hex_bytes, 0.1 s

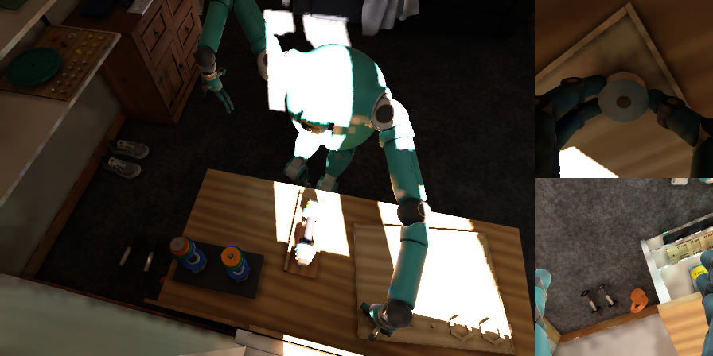R -262 991 922, -1 100 1, 82 1 -57, 126, tips 0 -75 146, 12 74 147, -12 74 147. L 313 1133 66, 1 100 0, -73 0 68, 33, tips 0 27 145, 12 -22 146, -12 -24 147. Base. Camera 1181, -4 88 48, 100 4 0

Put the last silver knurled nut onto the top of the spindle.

80080080080080080000080080080080080080080080080081387F6FF80180177BDAE8007EA7FE8008197F48008187F6800800800
